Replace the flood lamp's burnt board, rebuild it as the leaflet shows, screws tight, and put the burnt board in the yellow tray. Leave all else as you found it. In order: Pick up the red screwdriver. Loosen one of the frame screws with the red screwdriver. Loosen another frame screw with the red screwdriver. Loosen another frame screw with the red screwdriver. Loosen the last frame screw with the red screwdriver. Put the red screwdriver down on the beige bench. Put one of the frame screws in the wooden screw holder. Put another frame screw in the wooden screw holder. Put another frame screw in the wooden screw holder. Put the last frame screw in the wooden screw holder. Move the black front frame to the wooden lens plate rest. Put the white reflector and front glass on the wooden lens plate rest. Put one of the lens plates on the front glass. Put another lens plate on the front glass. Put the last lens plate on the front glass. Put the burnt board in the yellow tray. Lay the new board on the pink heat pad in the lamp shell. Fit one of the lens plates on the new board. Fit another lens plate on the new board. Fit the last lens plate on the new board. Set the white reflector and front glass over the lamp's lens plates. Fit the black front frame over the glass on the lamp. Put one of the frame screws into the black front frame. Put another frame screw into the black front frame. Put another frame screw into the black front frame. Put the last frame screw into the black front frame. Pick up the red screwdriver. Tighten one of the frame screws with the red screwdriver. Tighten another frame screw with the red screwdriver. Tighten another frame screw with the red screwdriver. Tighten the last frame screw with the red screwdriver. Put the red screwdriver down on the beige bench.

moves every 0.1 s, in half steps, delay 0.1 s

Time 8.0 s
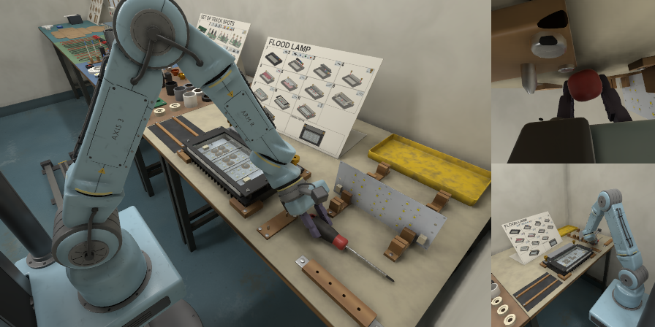C538 R535622342547571448574500567033e464520358

hold
hold
R500488500
R500472500
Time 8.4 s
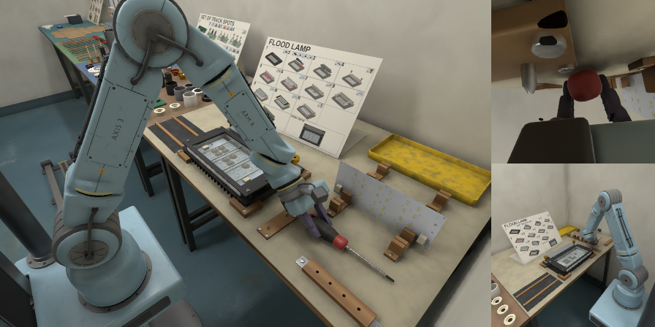C538 R535622342547571448574500567032e464520358

R500452500502502501500
R498438499504504501500
R494416498510512508500
R492402497518520515500
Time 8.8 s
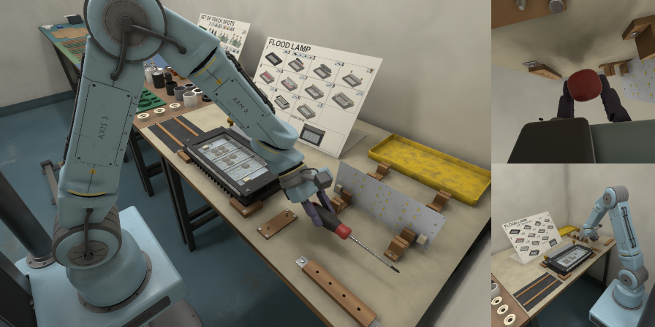C538 R535610342545573448576500565032e458516354

R489406496529530519500
R486420497539536523500
R485436499546538525500
R485450501547538522500
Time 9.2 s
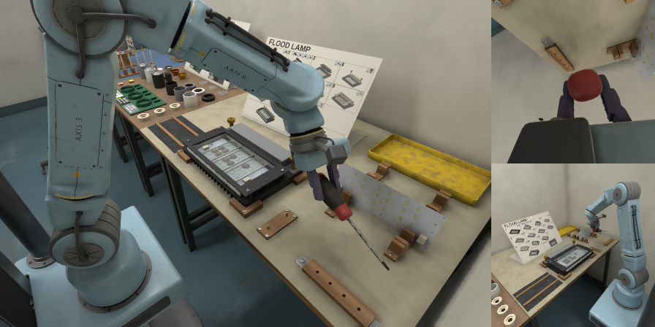C538 R532591342522589460589499546032e449512346

R487460500549540518500
R489468500550540514500
R489474500552540510500
R491478501553540507500
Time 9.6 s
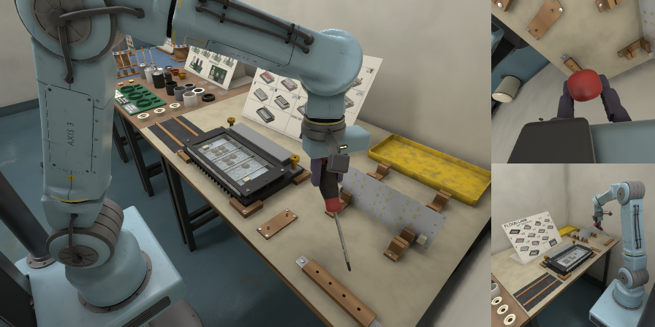C538 R529582342503600493598499518032e450511341

R493482502554542503500
R494486500551542500500
R494488500551540495500
R496490499552540491500
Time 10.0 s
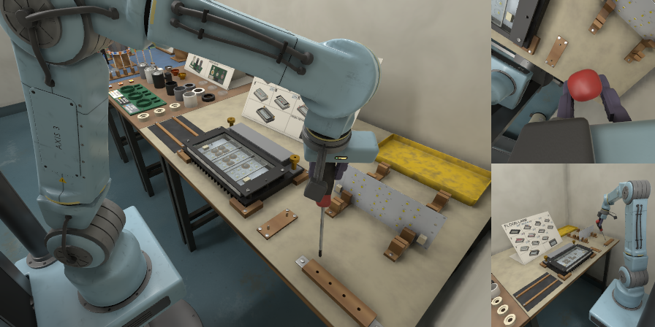C538 R527578343505595532599499487032e447510335

R498494499550540486500
R499498497549540484500
R500502496548540479500
R500508496547540477500
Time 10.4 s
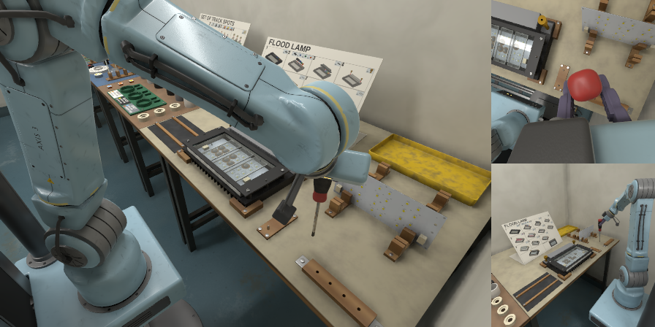C538 R527577343528575560591499458032e441509332

R498518495538534478500
R500528496531530479500
R500528496517520487500
R499522497506508496500
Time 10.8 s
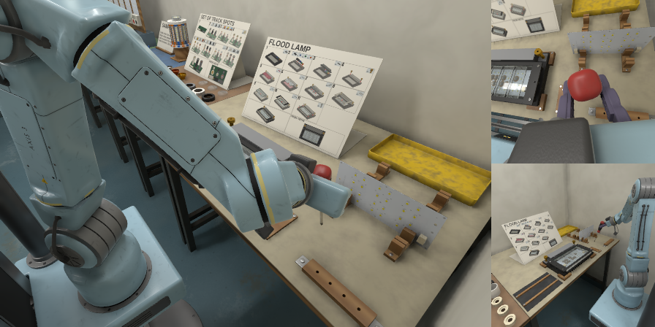C538 R527582342554551567578500437032e438508330

R501518498
R500514500
R500508500
hold
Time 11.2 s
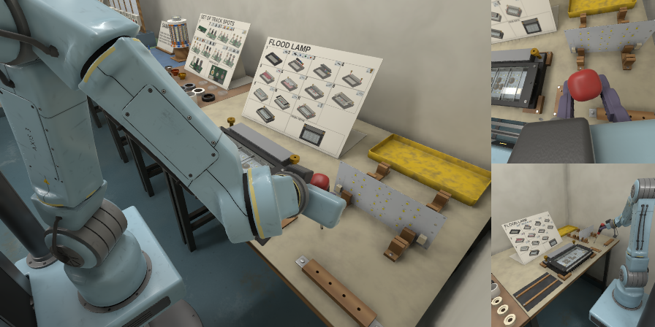C538 R527585341556550567577500436032e440509330

hold
hold
R500502500
R500504500
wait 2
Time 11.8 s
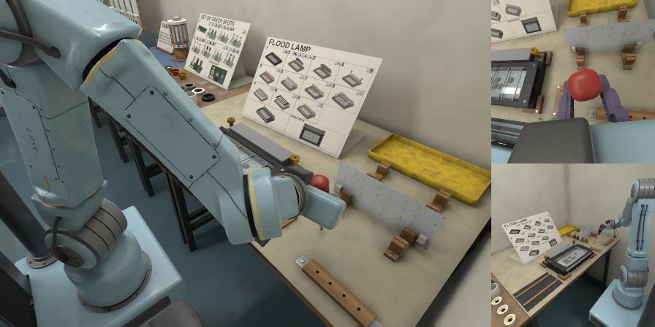C538 R527586341556550567577500436032e440509330

hold
R500502500
R500504500
hold
hold
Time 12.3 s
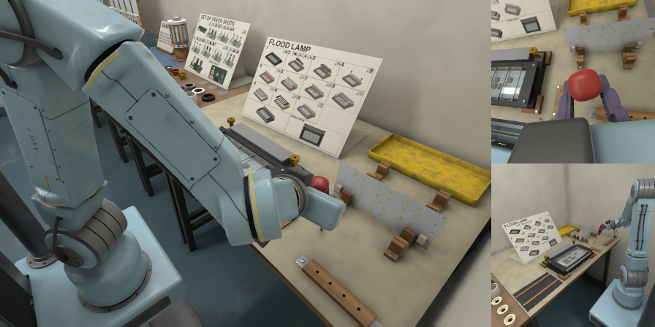C538 R527586341556550567577500436032e441509329

hold
R500502500
R500504500
hold
R502504501500500500500
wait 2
R500504500492500505500
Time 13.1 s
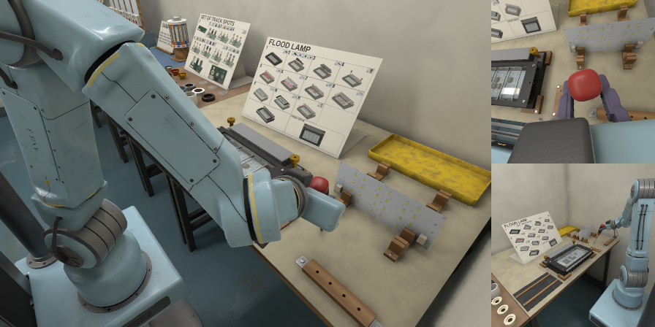C538 R527587341556549567577500436032e441509329

R500506500483500513500
R499508497475500521500
R500508496469500525500
R499508497469500525500
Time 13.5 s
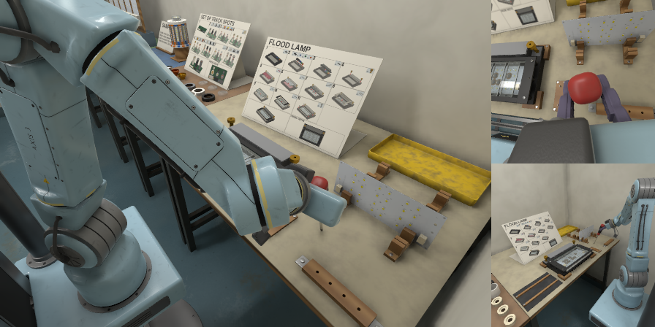C538 R527587341551560562577500436032e439508331

R501508498469502525500
R499508497467502526500
R498508499468500529500
R499508497468500529500
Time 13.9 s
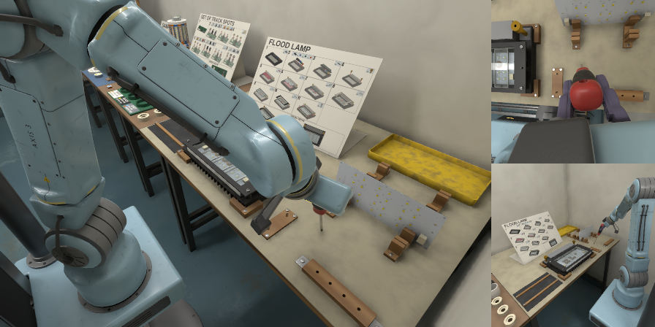C538 R527587340539579546577499436032e437508333

R497508497468500529500
R497508497472500524500
R500508500475500521500
R507504509478500520500
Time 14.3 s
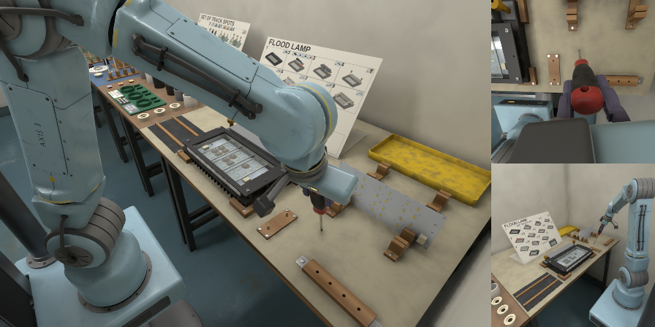C538 R526588340525593529577499436032e440508335

R515500518477500521500
R522500527475500523500
R525502531475500523500
R525504531479500518500
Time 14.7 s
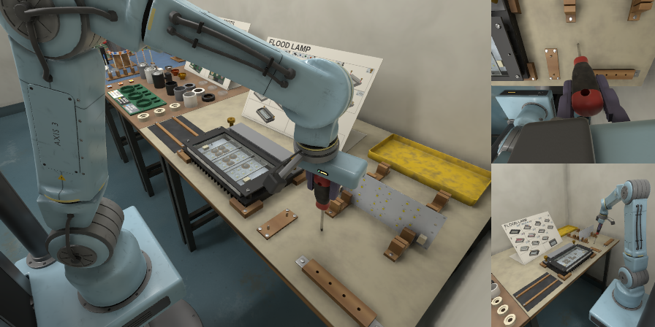C538 R529586344511599513577499436032e447510339

R522508527484500513500
R515510516491500507500
hold
hold
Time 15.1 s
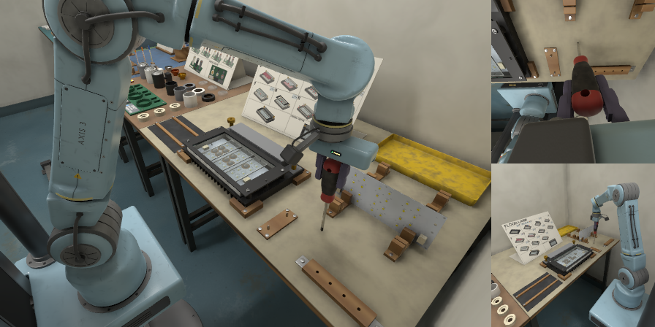C538 R533585348500600499577499436031e455513344

R501504503502500501504
R503498503
R501490503
R500486500
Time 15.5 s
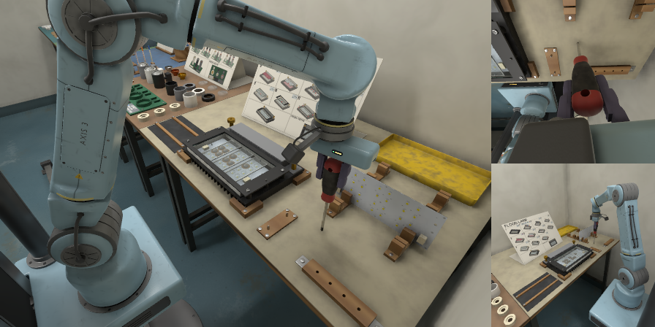C538 R533585349500600499577500436031e455514344

R500490500
R500496500
hold
hold
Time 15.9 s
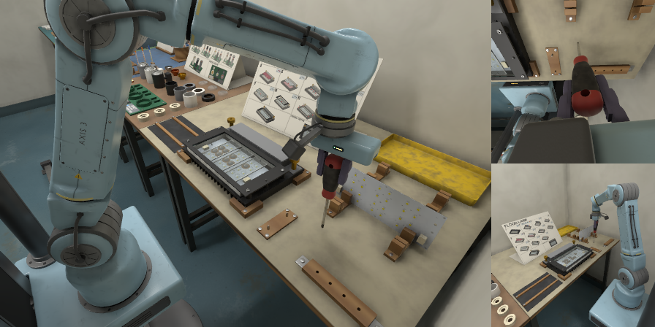C538 R533583349500600500577500436031e455513344

R499490502500504500500
R497478503500512500500
R490470505501534498500
R479470509501560498500
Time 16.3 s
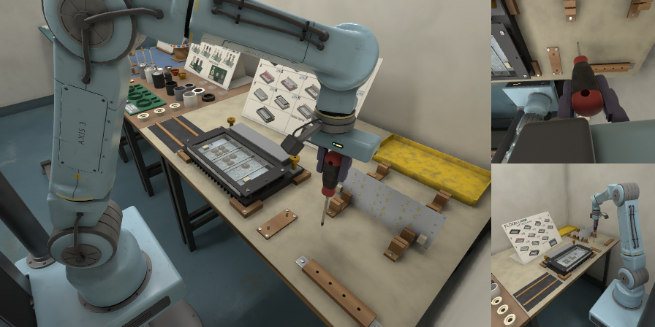C538 R533581349500600500574500433031e454513344

R472472513500580500500
R471478515500590500500
R471480515500592500500
R469482514500592500500
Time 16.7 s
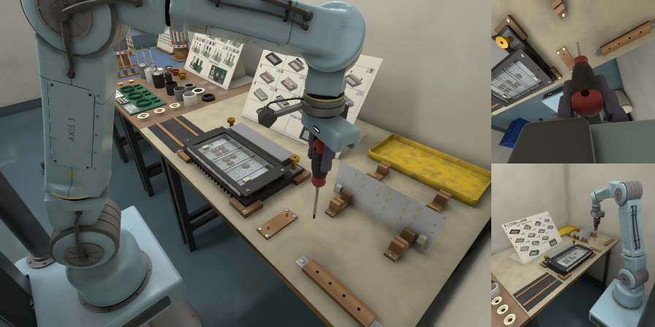C538 R528575351501600500527500404031e448511345

R472484513500592500500
R471484515500592500500
R471484515502594501500
R472488513502592501500
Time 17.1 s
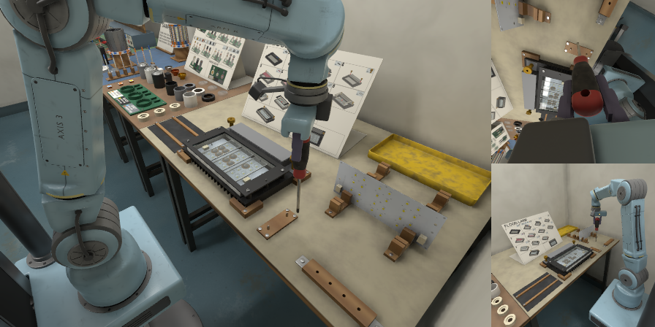C538 R521571355501600500458500409031e441509345

R472488513500592500500
R469488514500592500500
R471490515500588500500
R472490513500588500500
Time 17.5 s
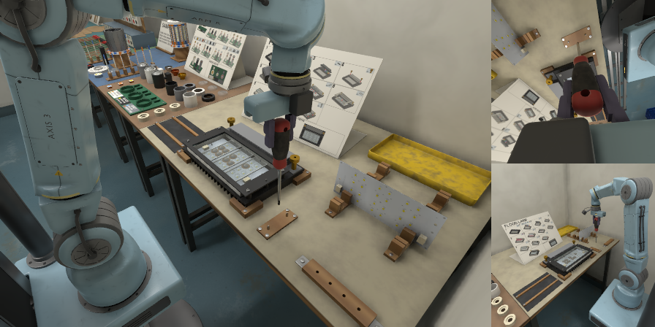C538 R514569357500600500409500458031e435508344

R472490513500588500500
R472492513501590498500
R474494514501588498500
R472496513502586501500
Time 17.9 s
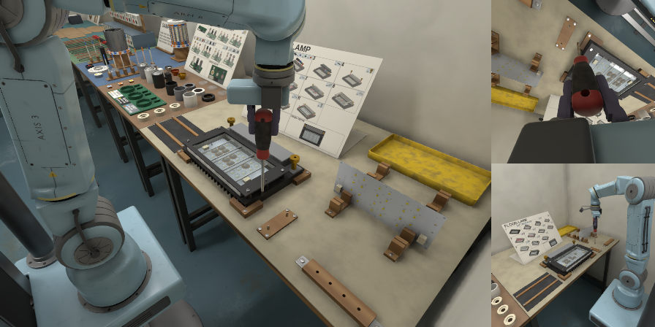C538 R508567360500600500403500524031e430507342

R472498513502588501500
R472500513500584500500
R474504512500576500500
R484508509500554500500
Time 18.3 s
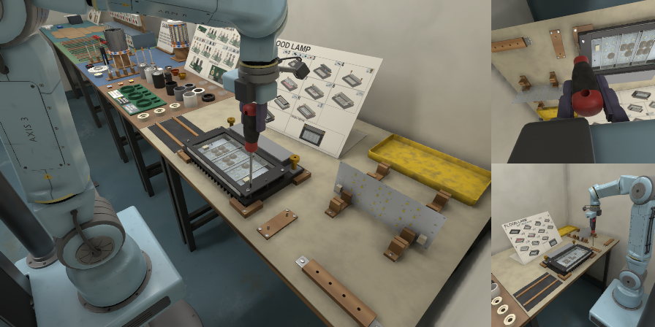C538 R502567363500600500438500578031e425506339

R490512505500532500500
R495508502500514500500
hold
hold
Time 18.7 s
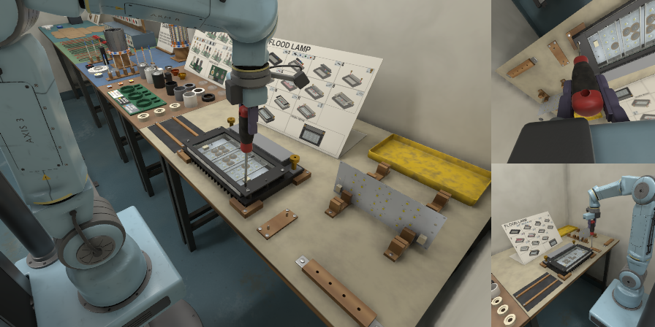C538 R499569364500600500462500592031e424506338

R505506504
R508514507
R509516505
R506514502
